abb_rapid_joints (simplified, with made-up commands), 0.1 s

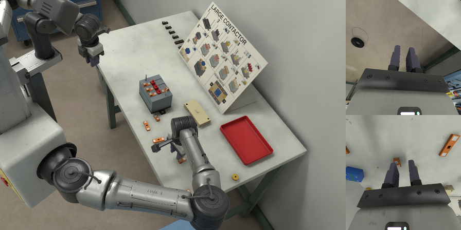R joints 94 62 -107 121 85 -78 -111, 433 -295 54, 0 0 -100, 17 98 0, 26. L joints 114 48 -109 122 103 -81 72, 431 198 175, 0 0 -100, 2 -100 0, 18. Torso joints 234. Base. Camera -124 -655 1188, 48 35 -81, 69 -72 9
T_ROB_R: MoveAbsJ [94.1,62.0,-106.5,120.7,85.2,-77.8,-111.1], v10, fine, tool0;
T_ROB_R: g_MoveTo 25.9;
T_ROB_L: MoveAbsJ [113.7,47.8,-109.1,122.1,102.8,-80.8,71.9], v10, fine, tool0;
T_ROB_L: g_MoveTo 17.9;
Set_torso [234.0];
Set_base [0.0,0.0,0.0];

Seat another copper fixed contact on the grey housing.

T_ROB_R: MoveAbsJ [93.0,64.5,-107.2,120.9,83.5,-77.0,-113.5], v150, fine, tool0;
T_ROB_L: MoveAbsJ [113.8,47.8,-109.1,122.0,102.9,-80.9,71.9], v10, fine, tool0;
Set_base [0.2,0.0,0.0];
